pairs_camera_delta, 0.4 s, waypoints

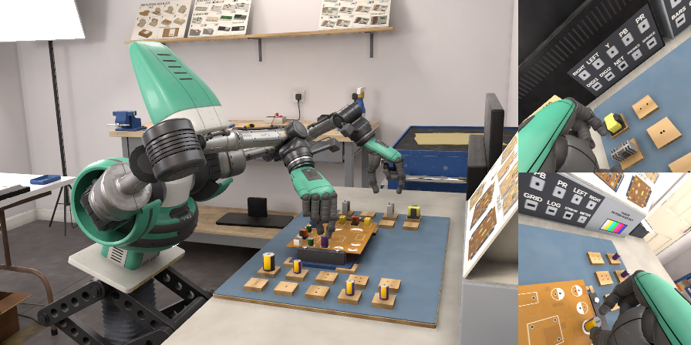R 137 122 1139, 7 99 13, 39 10 -91, 8, tips 16 32 125, 16 65 126, 7 44 63, -10 43 56, -22 42 51. L 340 43 1426, 6 98 20, -93 -1 36, 27, tips 15 -17 124, 15 -76 126, 6 -43 74, -10 -40 66, -21 -39 60. Base. Camera 1282, -3 -98 -20

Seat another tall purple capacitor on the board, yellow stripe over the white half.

R: position x=-35 y=+22 z=-42 rotation rx=+0.7 ry=-16.6 rz=-2.6 grip=+7 thumb thumb_x=-1 thumb_y=-6 thumb_z=+0 index index_x=+0 index_y=+4 index_z=+0 middle middle_x=-1 middle_y=-1 middle_z=+10 ring ring_x=+0 ring_y=-2 ring_z=+6 little little_x=+0 little_y=-2 little_z=+6 | L: position x=+0 y=+0 z=+0 grip=+1 thumb thumb_x=+0 thumb_y=+0 thumb_z=+0 middle middle_x=+0 middle_y=+0 middle_z=+0 ring ring_x=+0 ring_y=+0 ring_z=-1 little little_x=+0 little_y=+0 little_z=+0 | base forward=+0 left=+0 turn_left=+0.0
